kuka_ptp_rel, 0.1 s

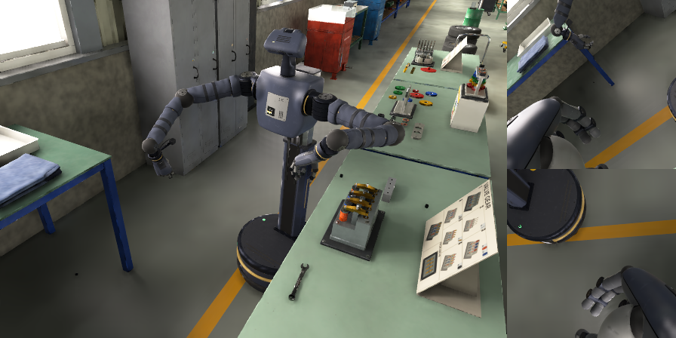R joints 78 40 -110 57 101 -85 -48, 486 -397 834, -54 -58 -60, 8 68 -73, 24, tips 15 27 124, 23 66 126, 7 66 126, -10 40 66, -21 39 59. L joints 84 85 -74 103 124 -81 -60, 422 369 1088, 0 0 -100, -20 98 0, 32, tips 15 -23 124, 24 -71 126, 6 -71 125, -10 -40 66, -22 -39 59. Torso joints 728. Base. Camera 1418 953 1823, -65 -55 -53, -65 76 3

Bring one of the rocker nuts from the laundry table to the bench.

R: PTP_REL {A1 -0.01, A2 -0.01, A3 0.00, A4 -0.05, A5 0.01, A6 0.00, A7 -0.04}
R: GRIP(23.4)
L: GRIP(32.9)
SET_base({forward 0.0, left 0.0, turn_left -3.62})
